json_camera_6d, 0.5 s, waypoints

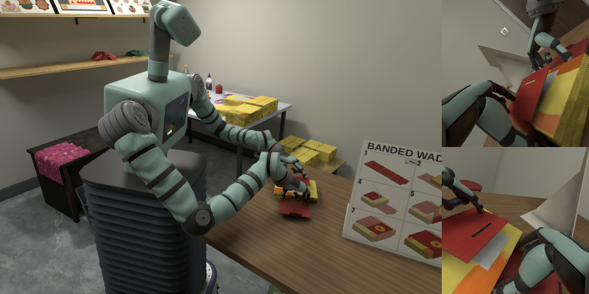R 262 180 990, 7 71 70, 98 10 -20, 48, tips 13 -2 104, 12 80 104, 5 36 62. L 290 122 1090, 35 94 5, -63 19 75, 49, tips 13 2 103, 13 -81 104, 5 -37 62. Base. Camera 602, 1 -91 -42
{"right": {"position": [0.262, 0.180, 0.990], "rotation": [0.208, -0.694, 0.689, 0.976, 0.098, -0.196], "gripper": 0.048, "thumb": [0.013, -0.002, 0.104], "index": [0.012, 0.080, 0.104], "middle": [0.005, 0.036, 0.062]}, "left": {"position": [0.290, 0.122, 1.090], "rotation": [-0.695, 0.295, -0.655, -0.629, 0.193, 0.753], "gripper": 0.049, "thumb": [0.013, 0.002, 0.103], "index": [0.013, -0.081, 0.104], "middle": [0.005, -0.037, 0.062]}, "base": [0.000, 0.000, 0.000]}

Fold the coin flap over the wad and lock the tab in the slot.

{"right": {"position": [0.263, 0.179, 0.993], "rotation": [0.208, -0.694, 0.689, 0.976, 0.098, -0.196], "gripper": 0.048, "thumb": [0.013, -0.002, 0.104], "index": [0.012, 0.080, 0.104], "middle": [0.005, 0.036, 0.062]}, "left": {"position": [0.290, 0.122, 1.090], "rotation": [-0.695, 0.295, -0.656, -0.629, 0.193, 0.753], "gripper": 0.048, "thumb": [0.014, 0.003, 0.104], "index": [0.013, -0.081, 0.104], "middle": [0.005, -0.037, 0.062]}, "base": [0.000, 0.000, 0.000]}
